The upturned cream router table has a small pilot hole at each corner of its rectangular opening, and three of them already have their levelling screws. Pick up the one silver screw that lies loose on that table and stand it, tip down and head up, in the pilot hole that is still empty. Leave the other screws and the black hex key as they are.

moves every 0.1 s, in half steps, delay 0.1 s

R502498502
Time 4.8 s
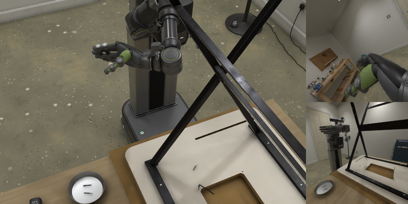C548 R465685460412513455454498589083t516498613i525600610m507602614r489602610l471598591e514677533

Ri499500500m500499500
Ri497500500m499483499r499492502l500498501
Ri495500500m499459487r498467499l501481506
Ri494500499m500452466r499447479l502457498
Ri495500499m500468462r500455457l503450477
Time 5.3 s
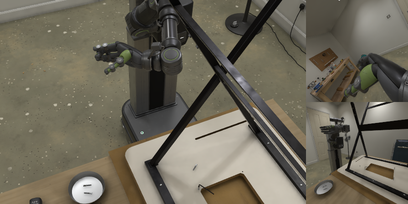C548 R465685460412513455454498589072t516498613i521600610m506573609r487580612l471586595e514677533

Rm501487470r501478456l503467463
Rm501497489l501488469
Rm500499495
Rm500500497r500500497l500500495
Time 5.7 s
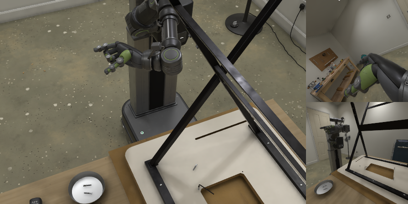C548 R465685460412513455454498589061t516498613i517600609m506550574r488546566l474544561e514677533

hold
Rr500500499
R502508504e500510500
R502524504e500526500
R502542502e500542500
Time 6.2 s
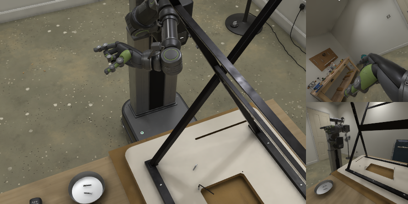C548 R465686460412513455454498589061t516498613i517600609m506550571r488546564l474543558e514678533

R500554502e500548498
R500554502e500548500
R502550502e500548500
R502544502e500546500
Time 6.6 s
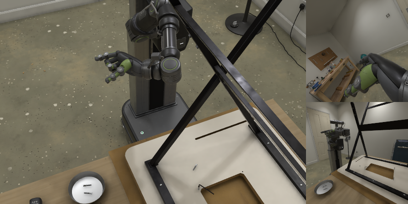C548 R465696460412513455454498589061t516498613i517600609m506550571r488546564l474543558e514687533

R502542502e500546500
R500532502e500544500
Re500530502
R502502504
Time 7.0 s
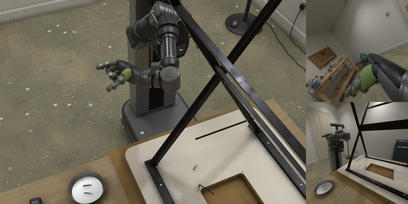C548 R465705460412513455454498589061t516498613i517600609m506550571r488546564l474543558e514696533

hold
hold
hold
hold
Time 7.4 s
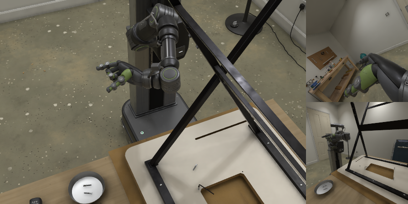C548 R465705460412513455454498589061t516498613i517600609m506550571r488546564l474543558e514697533

hold
R504502502i499499501
R510516500504494496500t500506500i499490498
R520536500510486490500t500510498i502482489
R530556500516478486500t500512494i502484488
R538570502520474484500t501512488i502490490e490480526
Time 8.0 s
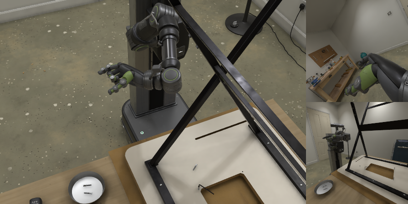C548 R467709460414517452451497587050t516503613i517588607m506550571r488546564l474543558e515697535

R542578502522472482500t502512486i501491497e484480524
R544578502522472482500t502510489i501490499e486482520
R548582502522470482500t501510494i501490500e480484514
R552580504522470482500t500509498i500495500e478486510
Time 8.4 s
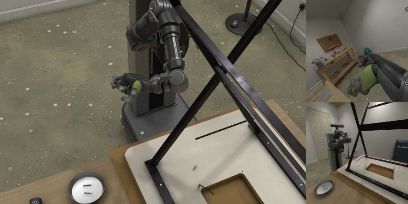C548 R475724460427534441435491575027t518519600i520575598m506550571r488546564l474543558e513693540

R554580506522470484500t500511499i500496500
R558582508522470484500t500508500i500499500
R564584508522470484500t501500498i501495498m500500499r500500499
R568582507524470486500t500497500i500499500m500499500r501500500
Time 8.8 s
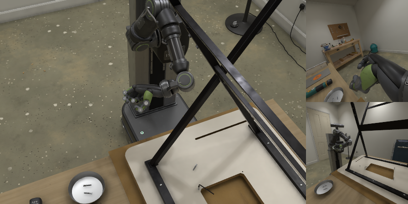C548 R486742461445551434419489558013t518530598i521569598m506550571r488546564l474543558e510691541

R574582503524468488500t500501500m500500501r501500500
R576578499524468488500m500500501r500500501
R578578493524470488500t500504500
R580576487524470488500t501504498i501496498m500500499r499500499
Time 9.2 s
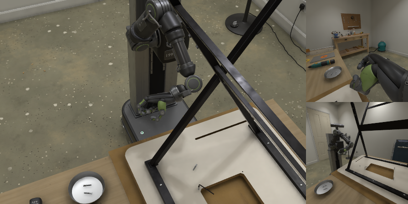C548 R501759461464566433408488538012t519530597i521568597m506550571r489546564l474543558e511693539

R580572477522470490500t500501500i500500499r500500499
R582570467524470490500i500501500e520536460
R580566457526472490500
R578564447526472490500m500500501r500500501
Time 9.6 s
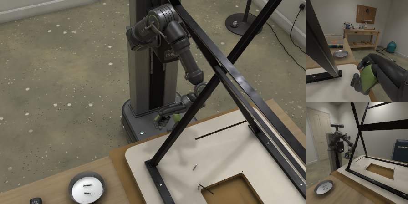C548 R518774458482578440402490516009t519533597i521567597m506550570r488546563l474543558e514698532

R572558437526472492500
R565554431526472492500
R555544432524476492500
R544534438520480494500
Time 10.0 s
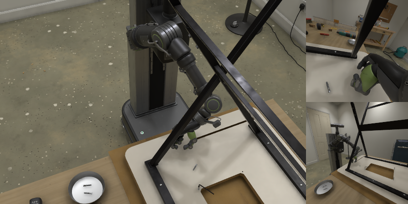C548 R533787446497589454400494496010t519533597i521568597m506550571r488546564l474543558e517711520

R530522452514484496500
R518512468510488496500
R508502484
R502498494
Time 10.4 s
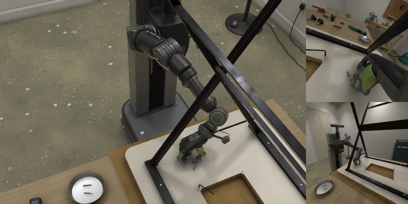C548 R541793437504594466401499484010t519533597i521568597m506550571r488546564l474543558e518723514

hold
hold
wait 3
R502496504
hold
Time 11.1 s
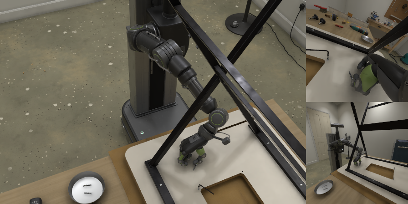C548 R541793436505594466401499484010t519533597i521568597m506550571r488546564l474543558e518724514

hold
hold
R512502496506500502500
R522504494510502504500
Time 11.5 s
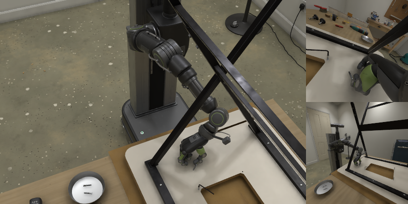C548 R541793436505594466401499484010t519533597i521568597m506550571r488546564l474543558e518724514

R526510494512502504500
R520512496508502502500
R510518500504500500500
R504524502
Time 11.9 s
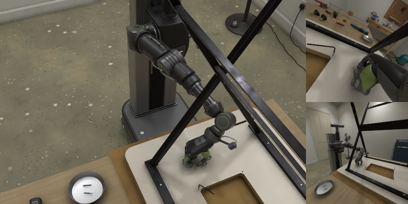C548 R545794435503596472401498485008t519534595i521568597m506550571r488546564l474543558e523735513

R500524502
Rt498499504i500497500
R498520500t498501505i501495500
Rt498500505
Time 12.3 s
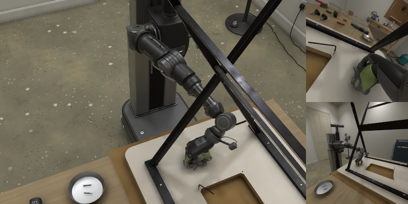C548 R546795435503596472401499484005t520537592i521567597m506550571r488546564l474543558e523737513

Ri501495499
R496520500t498498505i500495499
Rt498497505i500495498
Rt499499503i500501500
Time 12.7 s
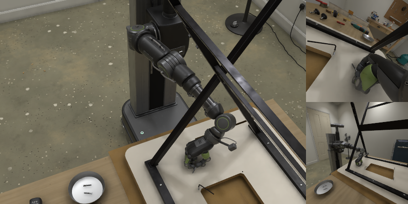C548 R546796435503596472401499485000t519540594i522560596m506550571r488546564l474543558e523738513

R500512502t499500503
hold
Rt499500504
Rt499500504
Rt499500503
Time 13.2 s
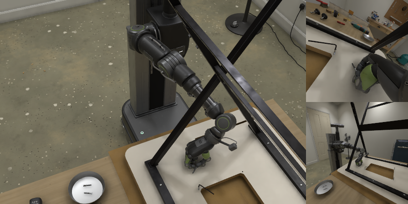C548 R546796435503596472401499484000t520542594i522562596m506550571r488546564l474543558e523738513

Rt499501503
hold
Rt499501503
hold
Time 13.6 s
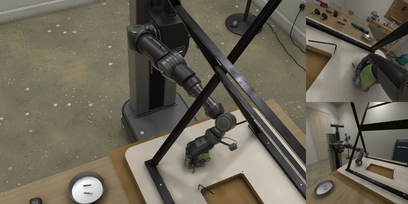C548 R546796435503596472401499484000t520545594i522562596m506550571r488546564l474543558e523738513

Rt499500503
Rt499500501i500496499m500500499r500500499
Rt500504498i501492497m500499497r500500497l500500498
Rt501508495i502489494l501500498
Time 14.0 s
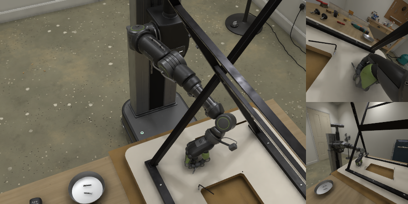C548 R546796435503596472401499484000t520547594i522560596m506550571r488546563l474543558e523738513

Rm500500497l501500498
R500504500t501509496i502491495m500500497r500500498l501500498
R500498500r500500498
R500494502m500500497r500500498l500500498
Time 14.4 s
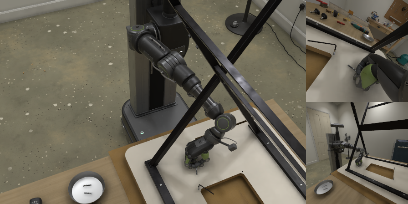C548 R546796435503596473401498485000t520548594i522559596m506549567r488546560l475544555e523738513

R496488500t501509495i502490494r500500498l500500498
R488480496i502489493m500500497r500500498
R480476494r500500498l500500498
R484484496i502489493m500500498r500500498
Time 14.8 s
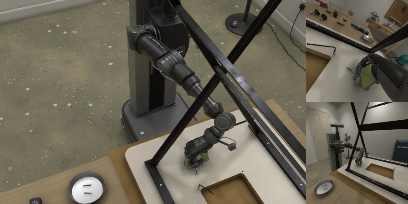C548 R544794434503596473401498484000t520548594i523559596m506549564r488546558l475544553e523736513

Rm500501498
Rr500501498l500501499
Rt502509494
Rt502507496i502491494m500501499
R502498502500498500500t501505496i502493495
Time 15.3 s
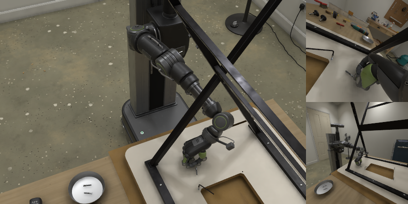C548 R543792433503596473401499484000t519548594i522559596m506550561r488547556l475544551e521734512

R506498498500496500500t500496500i501500498m500499503r500499503l500500501
R510498496500492500500t499487503i499508501m500499507l500499504
R512500494500492500500t499483504i498511501m500500506r500499507l500499506
R512502496500490500500t499487503i498509502m500500505
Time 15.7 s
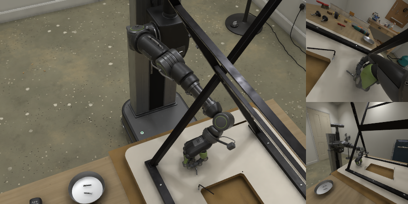C548 R544792433504596473402499482000t519545595i523560596m506550564r488546558l475544552e522734512

R510506496500492500500m500500504
R508506496498494500500t500498500i499501500r500501502l500500502
R506510498498496500500
R504514500i500499500
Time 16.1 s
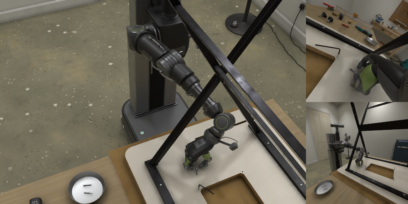C548 R546794431505596473403499476011t518532597i521569597m506550570r488546563l475543557e522736512

R502518502t500501500i500499500
R500516500
R498516500
R498516500502500500500
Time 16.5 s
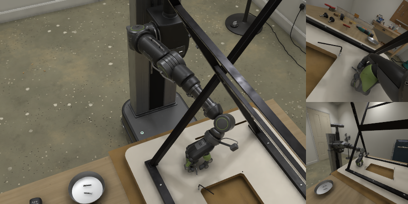C548 R547795431506596472403499475010t519533596i521568597m506550570r488547564l474543558e523738512

hold
Rt500499502i500499500
Rt500501501i500497499m500500499r500500499l500500499
Rt500503500i500495498m500500497r500500498l500500498
Rt501505500i501495498
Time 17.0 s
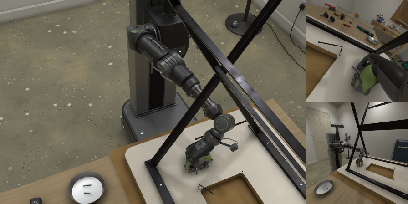C548 R547796431506596473403499475008t519534595i521567597m506550570r488547563l474543558e523738512

Rt501509498i502492497m500500497r500500498l501500498
Rt501511497i502491497m500500497r500500498l501500498
R496506502t500510497i501492497r500500498
R496500502t500509497i500493497m500500497r500500498l500500498
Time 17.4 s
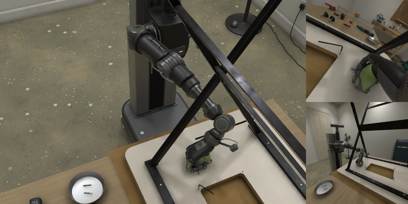C548 R547796431506596473403499475000t520541593i523559594m506550566r488547561l475543555e523738512

R498494502t501510496i501492496r500500498l500500498
R498488502t501509497i502491495m500500498r500500498
R498480504t501507498i502491495m500500498r500500498l500500498
R496476508t500503500i501494497m500500498r500500498
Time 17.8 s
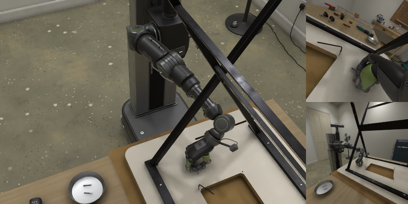C548 R546795431506596473403499475000t519544594i522560596m506550563r488547558l475543553e522737512

R496482506t500501500i501495497r500500498
R498492504m500501499r500500498l500501499
Rt500502499
Rr500501499
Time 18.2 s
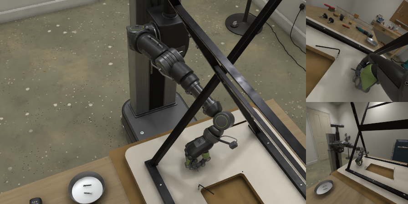C548 R546792432506596473403499475000t519543595i522559596m506550561r488547556l475544552e521734512

hold
R500494502500492502500
R502492500502480506500
R504486496504468508500e494464506
R506482494506456512500
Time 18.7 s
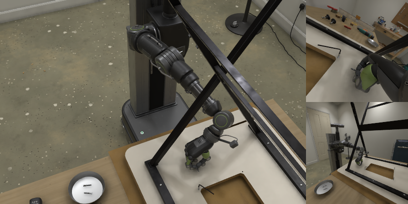C548 R546792432506596474405497470000t519543595i522559596m506551561r488547556l475544551e521731512

R508478494508448514500
R508478494506446516500i501495496l499501500
R510478494504446516500t501504498i502494495
R512478494502446518500t501505497i502493495
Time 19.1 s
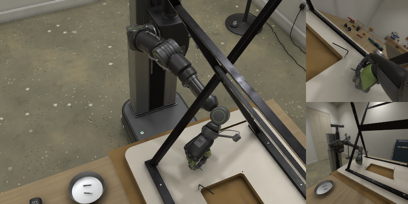C548 R547788430504598480420491440000t519543595i522559596m506551561r488547556l475545551e518722514

R512478496502448518500t501507497i501492495
R512480496500446518500t501508496i500491494
R512482496498446518500t502509495i501490493
R514484496496446520500
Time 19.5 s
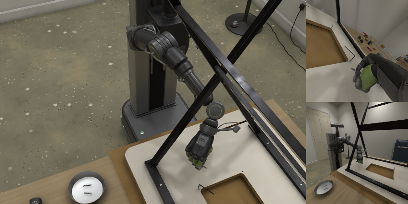C548 R549785429499598482449484415000t519543595i522559596m506551561r488548556l474545551e514716515

R516484498494448520500t502509496e490476512
R516486498494450520500t502507497i501492494m500500501e490478512
R516488500492448520500e490478512
R514490500492448520500i502490493m500499501r499500501
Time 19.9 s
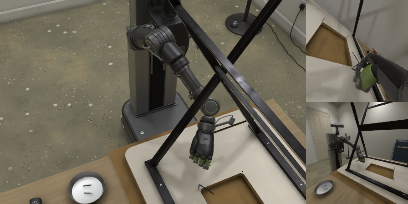C548 R552782428492597477486476404000t518544595i522559596m506551561r488548556l474545551e511711517

R516492502490448520500t503508496
R518494502488450520500
R520496502486450522500t503509495i503489492
R520498504484450522500
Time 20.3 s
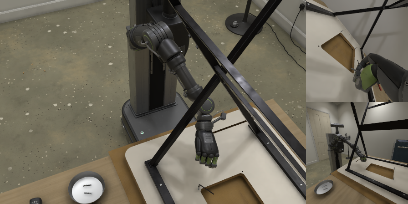C548 R555780428489594467525470408000t519544595i522559597m507550562r488548556l474545551e509707519

R522500504484452522500t503510495m500500499r500500499
R524502506484452522500
R528506504484452524500
R532506504482450524500
